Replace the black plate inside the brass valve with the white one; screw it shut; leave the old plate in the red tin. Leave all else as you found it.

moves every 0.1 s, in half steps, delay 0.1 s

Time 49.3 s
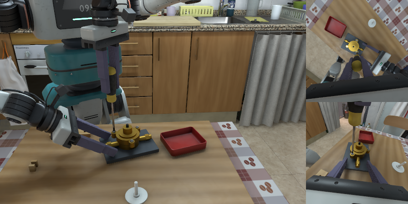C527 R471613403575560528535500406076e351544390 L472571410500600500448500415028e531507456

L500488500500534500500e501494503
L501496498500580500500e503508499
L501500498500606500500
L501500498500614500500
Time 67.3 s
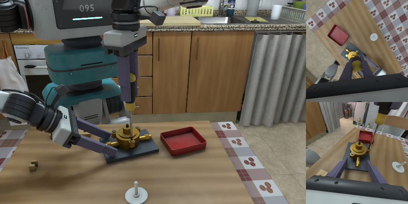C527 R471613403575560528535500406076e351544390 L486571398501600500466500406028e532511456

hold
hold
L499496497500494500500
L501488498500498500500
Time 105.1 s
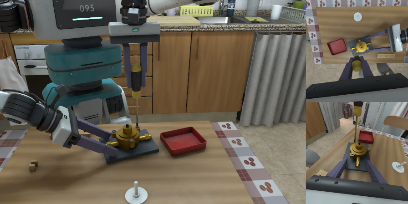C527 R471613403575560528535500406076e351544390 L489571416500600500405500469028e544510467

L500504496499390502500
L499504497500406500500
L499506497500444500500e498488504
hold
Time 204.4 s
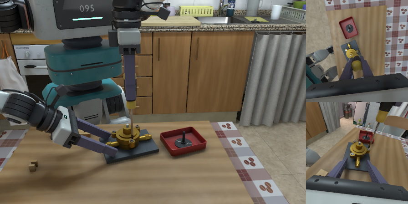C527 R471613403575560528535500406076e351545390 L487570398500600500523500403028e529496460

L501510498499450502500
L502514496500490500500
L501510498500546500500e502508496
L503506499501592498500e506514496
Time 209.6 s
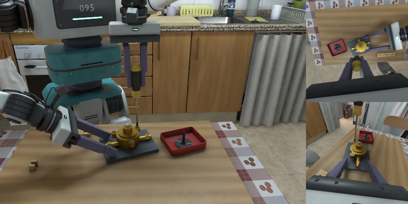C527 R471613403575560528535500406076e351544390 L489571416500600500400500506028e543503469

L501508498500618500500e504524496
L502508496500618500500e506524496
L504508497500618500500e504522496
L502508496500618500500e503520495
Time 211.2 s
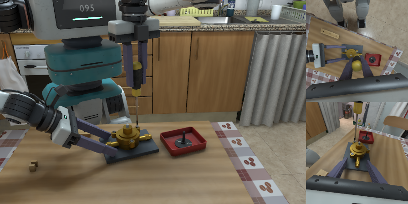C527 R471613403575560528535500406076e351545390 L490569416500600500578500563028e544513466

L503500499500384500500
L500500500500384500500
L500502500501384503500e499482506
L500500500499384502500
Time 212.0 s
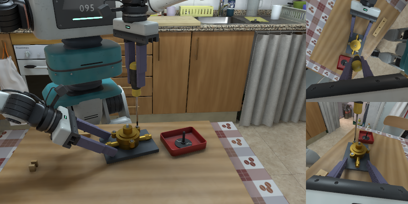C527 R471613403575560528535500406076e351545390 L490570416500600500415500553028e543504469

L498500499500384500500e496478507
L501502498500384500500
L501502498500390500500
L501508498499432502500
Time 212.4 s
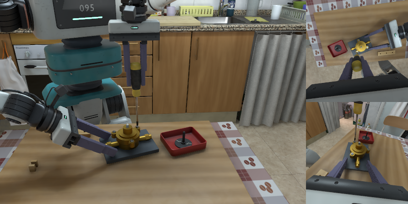C527 R471613403575560528535500406076e351545390 L489570416501600500402500479028e542501469

L500514500
L501512498502498501500
hold
L501506498500500500500
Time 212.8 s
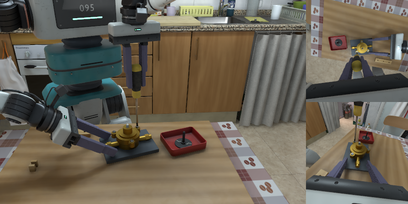C527 R471613403575560528535500406076e351545390 L489571416500600500408500460028e542500469

hold
L501506498500506500500
L501506498500530500500e500502500
L501506498500558500500
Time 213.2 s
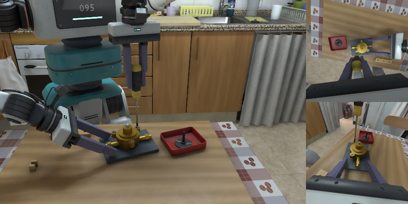C527 R471613403575560528535500406076e351545390 L489571416500600500407500464028e542500469

L501506498500586500500
L501506498500608500500e506520496
L503506499500618500500
L503508499500620500500
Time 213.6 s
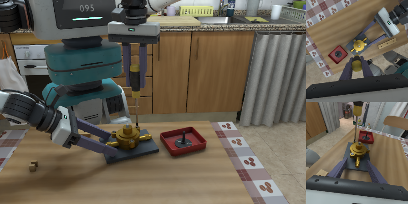C527 R471613403575560528535500406076e351545390 L489571416500600500409500542028e543504469

L502508496500620500500e504520496
L502508496500618500500e502514496
L501508498500618500500e504518497
L501506498500620500500e503522495
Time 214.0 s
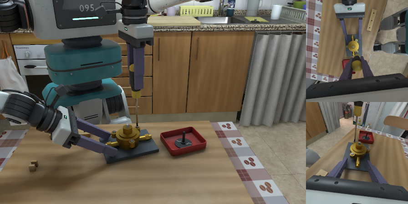C527 R471613403575560528535500406076e351545390 L490571416500600500476500597028e544508468

L502506496500620500500
L502508496500620500500e502516496
L501508498500620500500
L501508498500616500500
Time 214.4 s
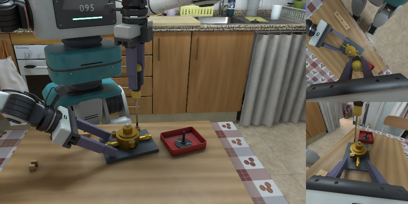C527 R471613403575560528535500406076e351545390 L490571416500600500562500579028e544511467

L501506498500598500500
L501506498500572500500
L501498498
L501490498500496500500e499488502
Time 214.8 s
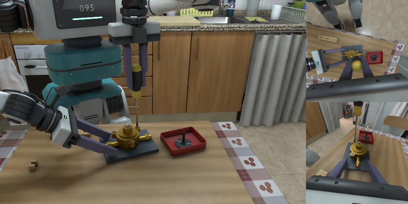C527 R471613403575560528535500406076e351545390 L490571416500600500593500538028e544514466

L501490498500456500500e498482504
L501496498500426500500e500486504
L503500499500404500500
L503498499500390500500
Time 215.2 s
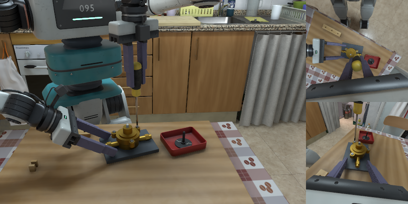C527 R471613403575560528535500406076e351545390 L490570416500600499570500571028e544511467

L500500500502384501500e498482504
L498502499502384501500
L501500498500384500500
L501500498500382500500e497480505
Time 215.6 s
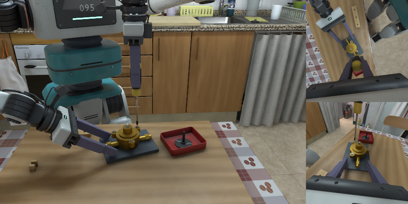C527 R471613403575560528535500406076e351544390 L490569416500600500489500599028e544508467

L500502500500382500500
L498502499500384500500e497482505
L500500500500384500500
L501500498500384500500e495476506
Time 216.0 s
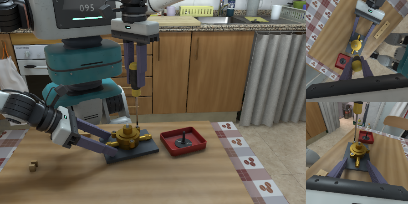C527 R471613403575560528535500406076e351545390 L490569416500600500410501544028e543503469

L499502497499384502500
L499500497499382502500
L501500498502382501500e493476505
L501502498502384501500
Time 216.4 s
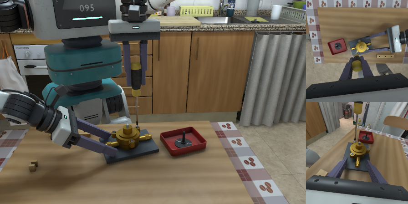C527 R471613403575560528535500406076e351545390 L489570416500600500406500467028e542500470

L501500498500384500500
L499500497500382500500e489472508
L499500497500382500500
L501500498500386500500
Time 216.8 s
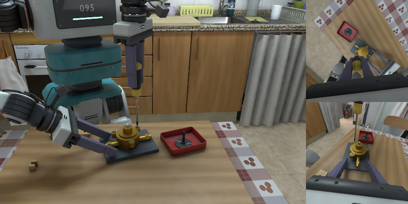C527 R471613403575560528535500406076e351545390 L489570416500600500478500402028e539492471

L501502498499396502500e489474508
L501502498500414500500
L501508498500450500500
L501514498
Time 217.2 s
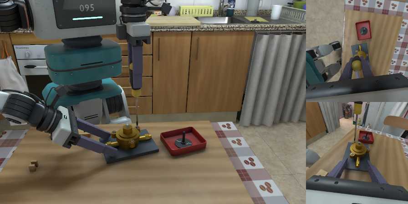C527 R471613403575560528535500406076e351545390 L489570416500600500539500408028e537488472

L501512498500498500500
hold
hold
hold
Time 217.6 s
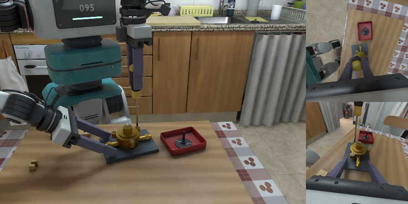C527 R471613403575560528535500406076e351545390 L489571416500600500540500408028e537488472

L501506498500542500500
L501506498500584500500
L503506499500604500500e515526496
L503506499500614500500
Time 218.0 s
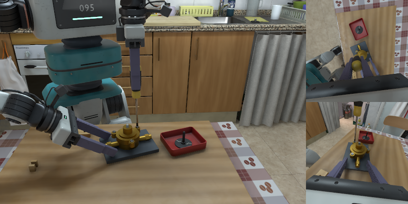C527 R471613403575560528535500406076e351545390 L489571416500600500490500400028e539492471

L503506499500620500500e513528496
L501506498500620500500
L501506498500618500500e510526494
L503506499500620500500
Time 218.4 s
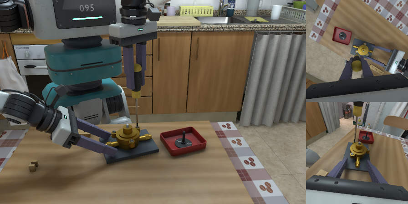C527 R471613403575560528535500406076e351545390 L489571416500600500416500445028e541498470

L503506499500620500500e509526496
L503506499500620500500
L502506496500620500500e506522496
L502506496500618500500
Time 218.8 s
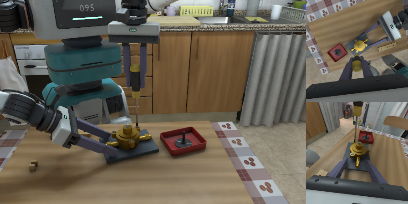C527 R471613403575560528535500406076e351545390 L489571416500600500402500521028e543502469

L501506498500618500500
L501506498500620500500e504520496
L502506496500620500500
L502506496500620500500
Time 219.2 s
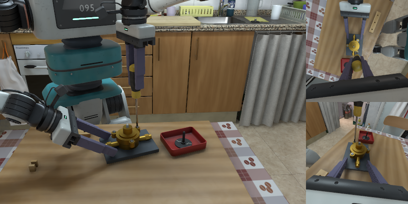C527 R471613403575560528535500406076e351545390 L490571416500600500466500594028e544507468

L501506498500620500500e504518497
L501506498500620500500
L501506498500620500500
L502506496500618500500e504516500
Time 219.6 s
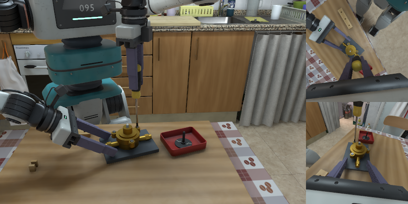C527 R471613403575560528535500406076e351545390 L490571416501600500543500590028e544510467

L502506496500610500500
L501506498500594500500
L501498498500550500500
L501490498500502500500
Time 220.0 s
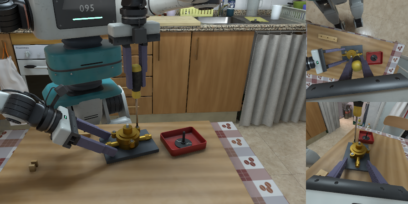C527 R471613403575560528535500406076e351545390 L489571416500600500592500539028e544513466

L501490498500458500500e500484504
L501496498500426500500e500482504
L503498499500402500500
L503500499501388503500
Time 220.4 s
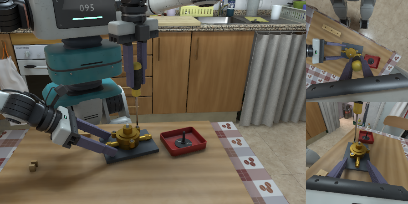C527 R471613403575560528535500406076e351544390 L490570416501600500562500578028e544510467

L501502498501384503500e499484506
L501500498500384500500
L500500500501384498500
L500500500500384500500e495480502
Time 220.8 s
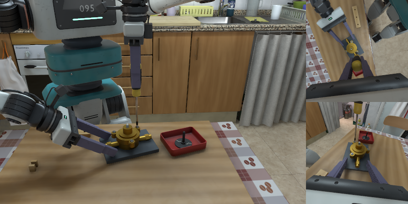C527 R471613403575560528535500406076e351545390 L490570416500600500478500598028e544507468

L500502500500384500500
L500502500502382501500e496478504
L499500497501382503500
L499500497500384500500
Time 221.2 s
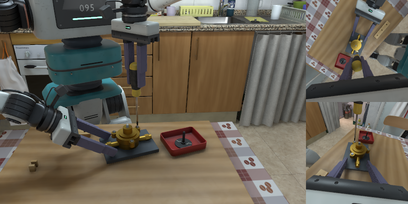C527 R471613403575560528535500406076e351545390 L490570416500600500415500553028e543503469

L500502500500384500500e493476505
L499500497500384500500
L501500498500382500500
L501502498500382500500e492476507
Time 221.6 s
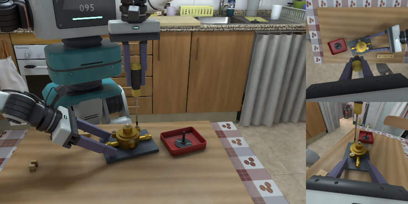C527 R471613403575560528535500406076e351545390 L489570416500600500406500467028e542498470

L499500497499384502500
L499500497499384502500e489472508
L501500498500384500500
L501500498500386500500
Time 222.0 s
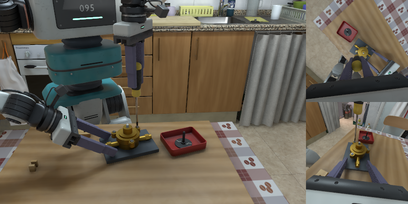C527 R471613403575560528535500406076e351545390 L489570416500600500478500403028e539491471

L501502498500396500500e486474506
L501502498499412502500
L501508498499448502500
L501514498
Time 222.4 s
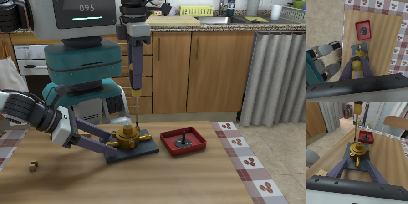C527 R471613403575560528535500406076e351545390 L489571416500600499539499408028e537487473

L501512498
hold
hold
L501506498500542500500
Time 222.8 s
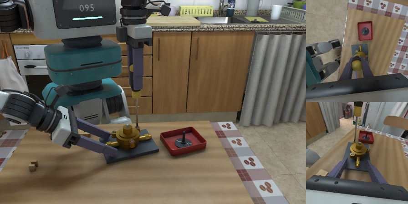C527 R471613403575560528535500406076e351545390 L489571416500600500540500408028e536488472

L501506498500584500500e510520494
L501506498500604500500
L501506498500614500500
L501506498500620500500e514530494
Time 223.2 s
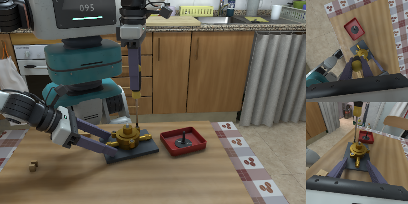C527 R471613403575560528535500406076e351545390 L489571416500600500479500402028e538491471

L503506499500620500500
L503506499500618500500e512528495
L503506499500618500500
L501506498500620500500e509524496
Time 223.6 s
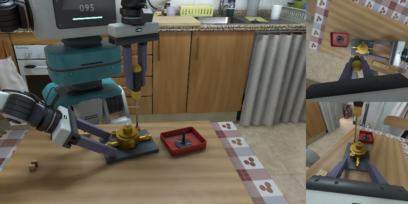C527 R471613403575560528535500406076e351545390 L489571416500600500406500465028e542498470

L501506498500620500500
L501506498500620500500
L504506497500620500500e508522497
L504506497500620500500
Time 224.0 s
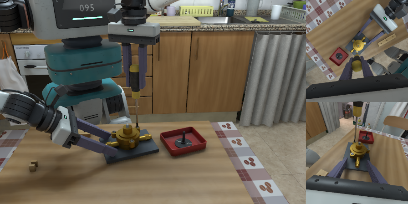C527 R471613403575560528535500406076e351545390 L489571416500600500409501542028e543502469

L502506496500618500500
L502506496500618500500e505520498
L501506498500620500500
L501506498500620500500
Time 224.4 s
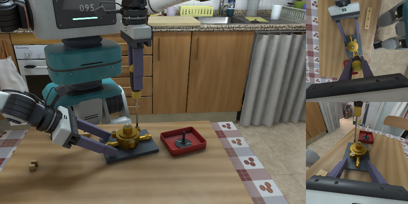C527 R471613403575560528535500406076e351545390 L490571416500600500488500599028e544507468

L502506496500620500500e504518497
L502506496500620500500
L501506498500618500500e502516496
L501506498500610500500
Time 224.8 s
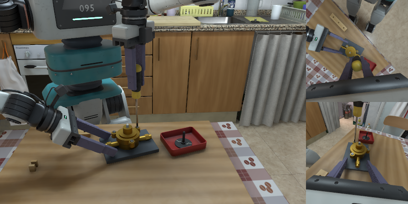C527 R471613403575560528535500406076e351545390 L490571416500600500570500572028e544511467

L501506498500594500500
L501498498500550500500
L501490498500502500500
L501488498500458500500e498482504
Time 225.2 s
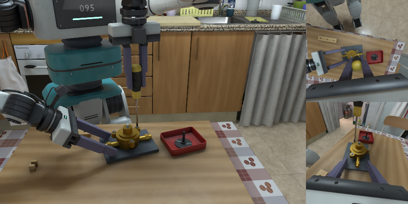C527 R471613403575560528535500406076e351545390 L490571416500600500592500539028e544513467

L501494498500426500500e498482504
L501500498500402500500
L503502499502388501500e500486504
L503500499500384500500
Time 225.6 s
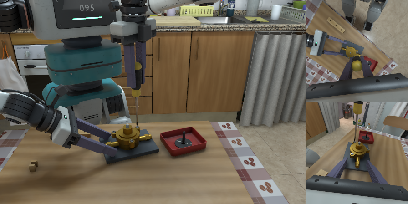C527 R471613403575560528535500406076e351545390 L490570416500600500553500585028e544510467

L500500500500384500500e499480506
L500502500500384500500
L501500498500384500500
L500502500499384502500e496480507
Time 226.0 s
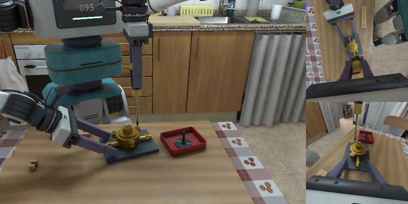C527 R471613403575560528535500406076e351544390 L490570416501600500467500594028e544506468

L500502500500384500500
L500500500502382501500
L499500497501382503500e493474505
L499500497500384500500
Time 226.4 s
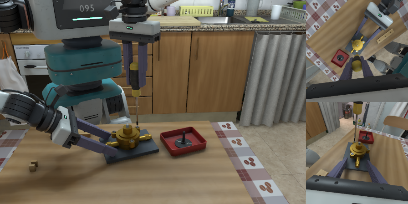C527 R471613403575560528535500406076e351545390 L490570416500600500406500533028e543502469

L499500497500384500500
L501502498500382500500
L501502498500382500500e490474506
L501500498500384500500
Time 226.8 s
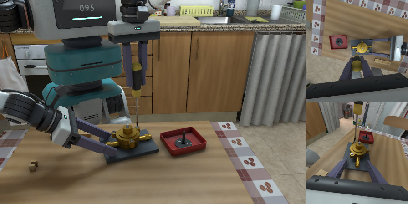C527 R471613403575560528535500406076e351545390 L490570416500600500422500437028e540495471

L499500497499384502500e487472507
L499502497499384502500
L501500498500386500500
L501500498500396500500e484472505
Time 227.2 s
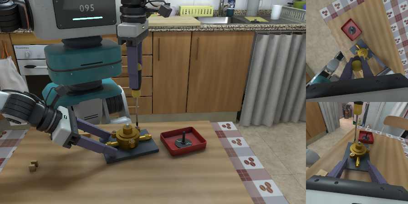C527 R471613403575560528535500406076e351545390 L489570416500600500488500401028e538490472

L501502498500412500500
L501508498500450500500
L501514498500484500500
L501512498
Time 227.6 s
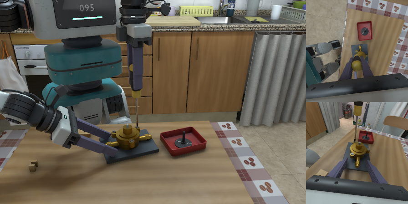C527 R471613403575560528535500406076e351545390 L489571416500600500540500408028e536486472

L501506498500500500500
hold
hold
L501506498500542500500
L501506498500584500500e513522496
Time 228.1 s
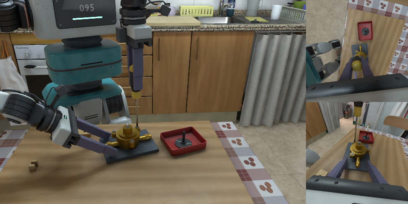C527 R471613403575560528535500406076e351545390 L489571416500600500540500408028e535486472

L503506499500604500500
L503506499500614500500e516528495
L503506499500620500500
L501506498500620500500
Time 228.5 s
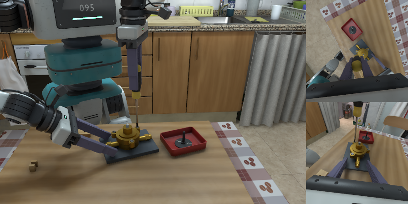C527 R471613403575560528535500406076e351545390 L489571416500600500469500405028e539491471

L501506498500618500500e511524496
L503506499500618500500
L503506499500620500500
L503506499500620500500e509526496
